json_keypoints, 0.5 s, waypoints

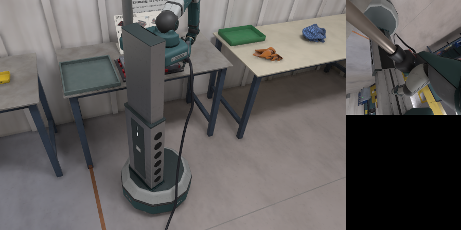R 283 144 1076, -99 7 -9, 1 -71 -70, 72, tips 14 8 124, 23 132 109, 6 59 111. Base. Camera -841 -1011 2044, 51 53 -68, 75 -66 5
{"arm": {"points": [401.8, 135.6, 1086.6, 282.0, 177.0, 1108.3, 283.2, 111.6, 1043.2], "thumb": [14.0, 7.8, 124.1], "index": [23.1, 131.5, 109.3], "middle": [5.8, 58.7, 110.9]}, "base": [0.0, 0.0, 0.000]}

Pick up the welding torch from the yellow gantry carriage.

{"arm": {"points": [401.4, 135.6, 1088.0, 281.8, 171.9, 1104.6, 282.5, 116.9, 1050.2], "thumb": [16.7, 10.7, 124.6], "index": [23.0, 130.8, 110.7], "middle": [4.8, 50.9, 107.1]}}
